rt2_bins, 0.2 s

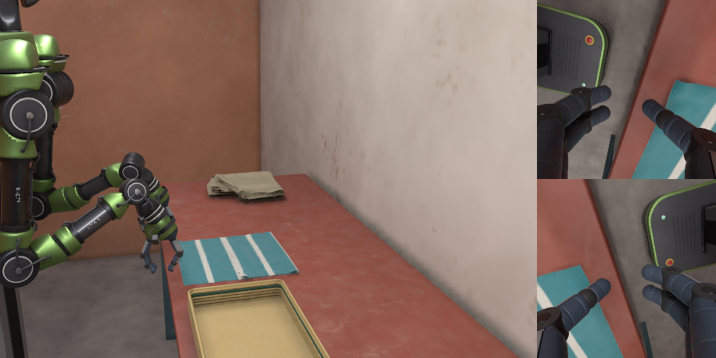R 380 -141 862, -4 2 -100, -98 17 4, 31, tips 0 -25 145, 12 23 146, -12 23 146. L 377 148 861, -3 -2 -100, 98 17 -4, 31, tips 0 25 146, 12 -24 147, -12 -24 147. Base. Camera 335 -1620 1539, 23 93 -28, 97 -24 0

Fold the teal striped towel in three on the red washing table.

0 128 128 128 127 126 128 189 128 127 128 128 128 128 128 129 128 129 128 128 127 126 128 192 128 128 128 128 128 128 128 128 128 128 128 128
